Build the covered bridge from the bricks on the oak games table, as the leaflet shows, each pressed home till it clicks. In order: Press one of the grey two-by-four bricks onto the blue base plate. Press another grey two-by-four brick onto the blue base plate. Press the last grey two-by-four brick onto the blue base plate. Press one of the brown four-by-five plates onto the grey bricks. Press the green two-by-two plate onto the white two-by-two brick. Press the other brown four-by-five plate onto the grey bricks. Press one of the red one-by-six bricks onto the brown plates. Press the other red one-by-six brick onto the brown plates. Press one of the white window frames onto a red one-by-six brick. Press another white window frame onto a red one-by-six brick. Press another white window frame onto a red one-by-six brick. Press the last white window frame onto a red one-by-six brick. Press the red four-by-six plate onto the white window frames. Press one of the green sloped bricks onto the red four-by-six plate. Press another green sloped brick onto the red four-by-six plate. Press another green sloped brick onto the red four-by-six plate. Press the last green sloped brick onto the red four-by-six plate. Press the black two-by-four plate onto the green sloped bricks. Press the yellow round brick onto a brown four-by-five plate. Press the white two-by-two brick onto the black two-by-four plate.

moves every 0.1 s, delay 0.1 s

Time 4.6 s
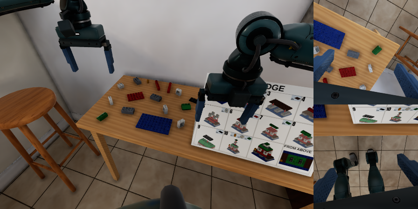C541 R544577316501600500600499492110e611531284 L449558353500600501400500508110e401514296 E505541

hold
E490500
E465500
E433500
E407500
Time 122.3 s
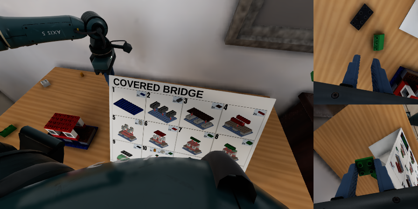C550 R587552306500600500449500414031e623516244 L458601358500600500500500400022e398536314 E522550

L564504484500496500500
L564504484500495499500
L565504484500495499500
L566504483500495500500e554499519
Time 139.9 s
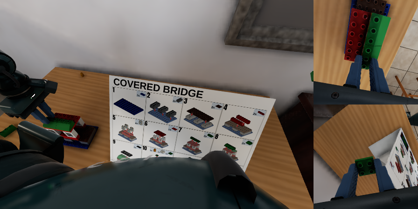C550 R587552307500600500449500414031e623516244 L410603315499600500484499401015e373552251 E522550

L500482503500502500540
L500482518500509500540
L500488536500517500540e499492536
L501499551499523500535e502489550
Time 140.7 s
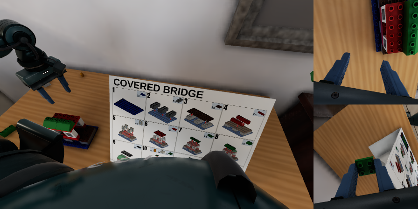C550 R587552306500600500449500414031e623516244 L414600340499600499445499417060e375545276 E522550

L558521514501529500500
L562520506500528499500
L561520504500528499500
L558522503500527499500
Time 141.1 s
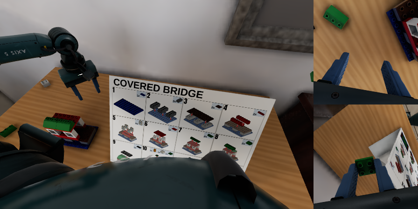C550 R587553306500600500449500414031e623516244 L436608348499600500416499445060e383539297 E522550

L550524503501524499500
L533523502501517499500
L514518500500509499500
L503511500
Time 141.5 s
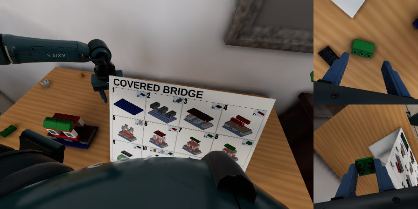C550 R587553306500600500449500414031e623516244 L456617349499600500403499476060e396539312 E522550

hold
hold
hold
L500512500e503500503
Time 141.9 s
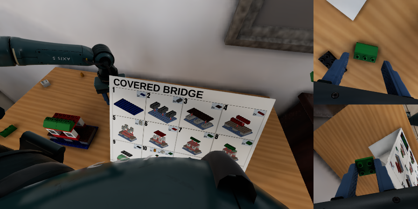C550 R587553306500600500449500414031e623516244 L457620349500600500402500479060e397540313 E522550

L500523500e506503506
L500524500
L500517500500500500460
L500509500500500500460
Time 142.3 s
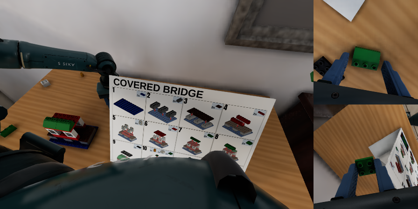C550 R587552306500600500449500414031e623516244 L457628349500600500402500479060e398541314 E522550

L500504500500500500460
L500500500501500500460
L500500500501500500490
L500500500500500500490
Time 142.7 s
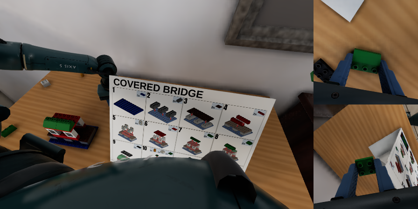C550 R587552306500600500449500414031e623516244 L457629349500600501402500479046e399542315 E522550

L500499500500499500490
L498490498500490500500
L496480496500480500500
L492477492500470500500
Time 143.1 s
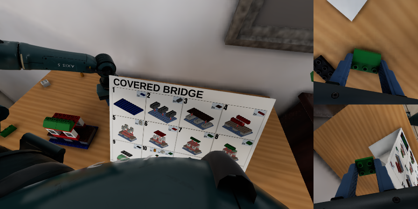C550 R587552306500600500449500414031e623516244 L457627349500600501405500469046e398542314 E522550

L488480488500464500500
L484482486500460500500
L483483485500460500500
L484484485500460500500
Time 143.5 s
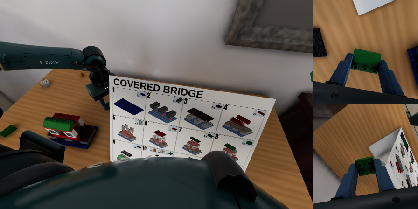C550 R587552306500600500449500414031e623516244 L451618344500600501433501426046e391540307 E522550

L483484484499460500500
L483485484499460500500
L483486484500460501500
L483486484500460501500
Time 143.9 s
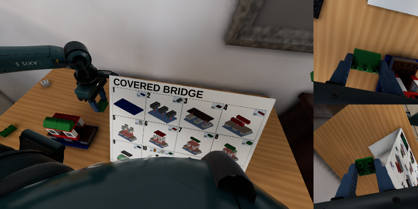C550 R587552306500600500449500414031e623516244 L444612337500600500485500401046e384541297 E522550

L483485484500460500500
L483485484500460500500
L482485484500460500500
L482486484500459500500e490508471
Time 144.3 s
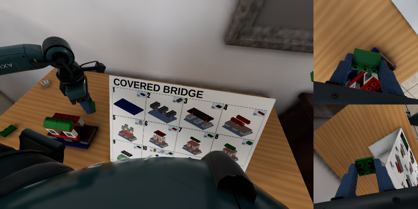C550 R587552306500600500449500414031e623516244 L437605330500600500541500409046e378541287 E522550

L483486484500460500500e492510472
L483486483499460500500e493510473
L483486484500460500500e494507473
L483490484500462501500e495507474
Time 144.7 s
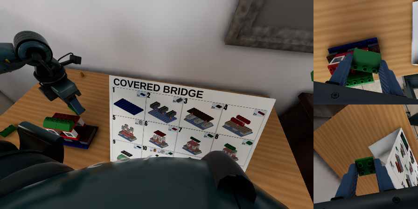C550 R587552307500600500449500414031e623516244 L430599323500600500585500447046e374545274 E522550

L484494485500466501500e497507476
L490500491499478500500e497506483
L497506497
L500506500
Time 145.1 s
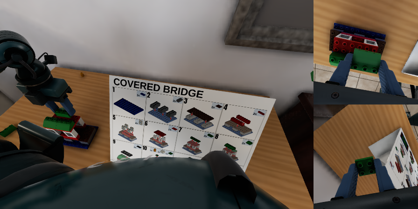C550 R587552307500600500449500414031e623516244 L425598319500600500599500484046e373548265 E522550

hold
hold
hold
hold
L500505501
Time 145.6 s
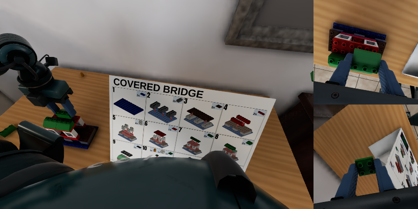C550 R587552306500600500449500414031e623516244 L425599318500600500599500484046e373548265 E522550

L500510501
L501512500
L501511499
L500509499
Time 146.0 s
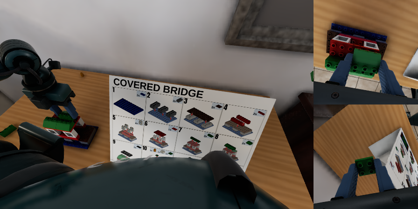C550 R587552306500600500449500414031e623516244 L425603319500600500599500484046e373547265 E522550

L500507500
L500509500500500499500
L500512500
L500512500
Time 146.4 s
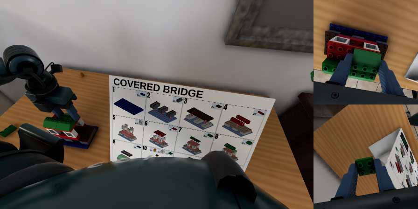C550 R587552307500600500449500414031e623516244 L425605319500600500599500484046e372547265 E522550

L500509500
L500505500
L500501500
L500500500
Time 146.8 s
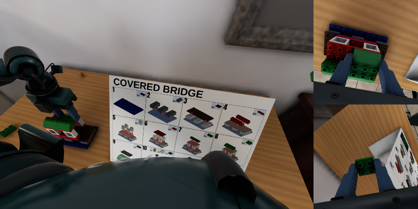C550 R587552307500600500449500414031e623516244 L425605319500600500599500484046e372547265 E522550

hold
hold
hold
L500500500500500500510
L500500500500500500508
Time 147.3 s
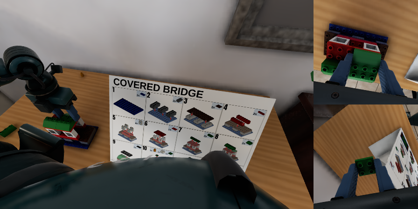C550 R587552306500600500449500414031e623516244 L425605318500600500599500484047e372547264 E522550

hold
hold
L500499500
L500491500
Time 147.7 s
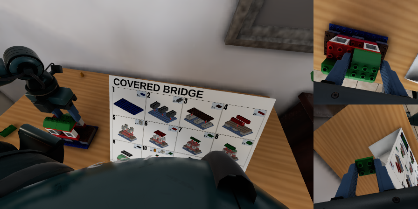C550 R587552306500600500449500414031e623516244 L425605318500600500599500484054e372547264 E522550

L499483502500502500467
L496479511500510500500e502502508
L493481522500519500500e502502514
L491488530500524500500
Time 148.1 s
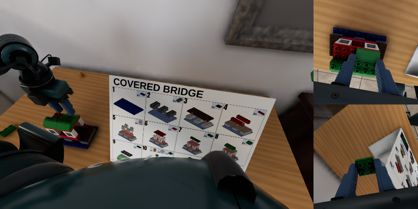C550 R587552307500600500449500414031e623516244 L424598321500600500597500475032e373547265 E522550

L490495531500523500500
L493500521500515500500
L497500509
hold
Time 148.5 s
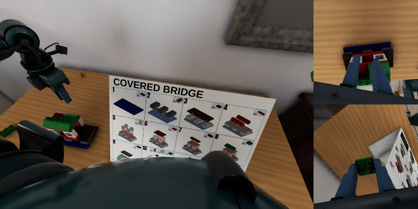C550 R587552306500600500449500414031e623516244 L420596332500600500586499450021e374546272 E522550

hold
B500501500
B499504500
B498508501
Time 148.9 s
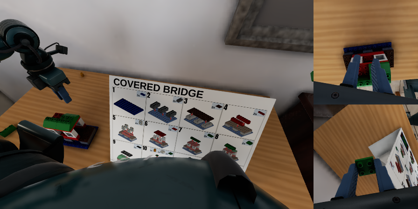C550 R587552306500600500449500414031e623516244 L420596332500600500586500450021e374545273 E522550

B497513501
B496518502
B495522502
B494526502
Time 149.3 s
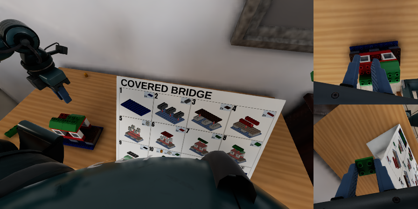C550 R587552307500600500449500414031e624516244 L420596332500600500587500450021e375545273 E522550

B494529502
B493531503
B492534504
B491537504
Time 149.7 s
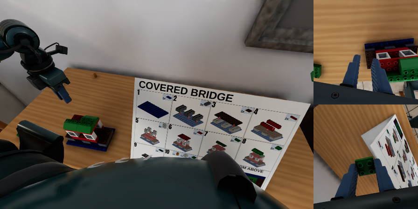C550 R587552306500600500449500414031e625516243 L420596332500600500587500450021e375545272 E522550

B491538503
B491538503
B491539503
B492539504
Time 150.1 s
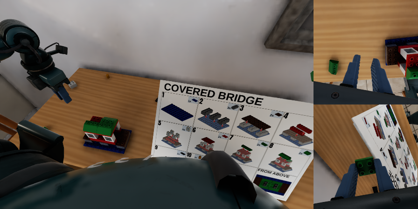C550 R587552306500600500449500414031e625516243 L420596332500600500587500450021e376546272 E522550

B492538504
B492537504
B492536503
B492533503
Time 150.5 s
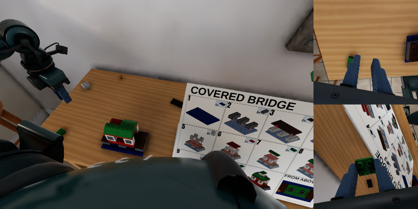C550 R587552306500600500449500414031e625516243 L420596332500600500587500450021e376546272 E522550

B493531503
B494527502
B495524502
B495520502
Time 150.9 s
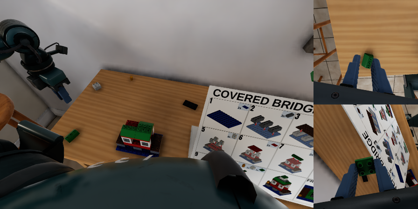C550 R587552306500600500449500414031e625516244 L420596332500600500587500450021e375546272 E522550

B496515502
B497511501
B499507500
hold
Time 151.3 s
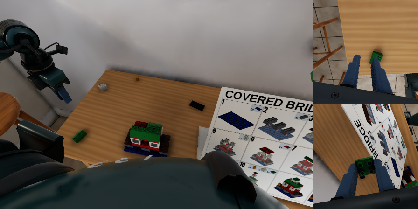C550 R587552306500600500449500414031e624516244 L420596332500600500587500450021e374546273 E522550

hold
hold
hold
hold
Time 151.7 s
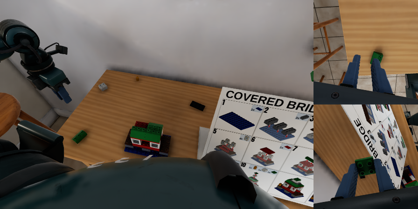C550 R587552307500600500449500414031e623516244 L420596332500600500587500450021e374546273 E522550

L506515486500501500500
L511531470500502500500
L514543460500502500500
L515546461500502499500e498503483
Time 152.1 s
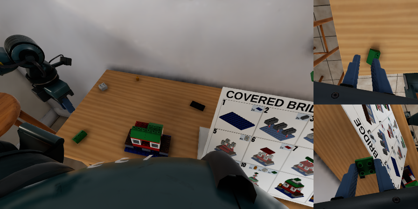C550 R587552306500600500449500414031e623516244 L423605324500600500586500448021e373546269 E522550

L511540472500502499500
L505528486
L502514496
L500505499
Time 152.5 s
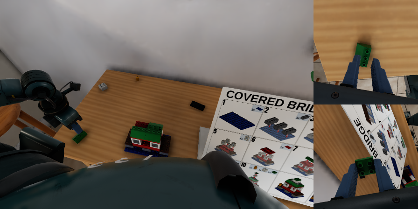C550 R587552306500600500449500414031e623516244 L427620314501600500585500447021e372546265 E522550

hold
hold
L500507500
L500515500
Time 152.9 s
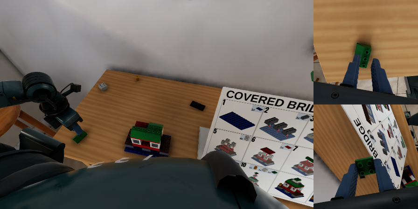C550 R587552306500600500449500414031e623516244 L427620314501600500585499447021e372546265 E522550

L500516500500499501500
L500512500500499501479
L500506500500500500500
L500502500
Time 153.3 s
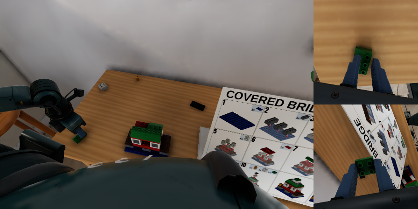C550 R587552306500600500449500414031e623516244 L427626314500600500585500447017e373545269 E522550

hold
hold
hold
L501498500500501500500
L507487503500506500500
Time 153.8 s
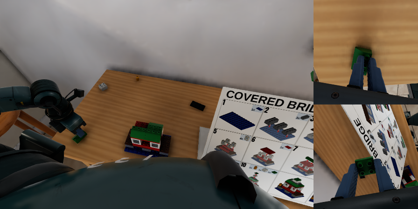C550 R587552306500600500449500414031e623516244 L427626314500600500585500447008e373545269 E522550

L516474506500512500500
L533467513500521500500
L549467518500529500500
L559469516500533500500
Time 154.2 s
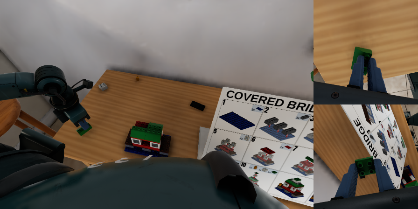C550 R587552307500600500449500414031e623516244 L437615318500600500571500429008e374544275 E522550

L562469510500533500500
L563469499500533500500
L561470489500533500500e546477555
L561471480499534499500e550474549
